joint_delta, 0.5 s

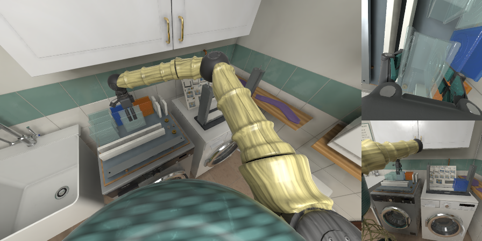R joints 100 3 73 83 -78 -75 -35, 728 235 1029, 0 0 -100, 93 38 0, 80. Torso joints 746. Base. Head -8 48. Camera 129 -10 1593, 66 -9 -75, -14 -99 0

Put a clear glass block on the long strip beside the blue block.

R534638498663487500527490 B500500500 E500500
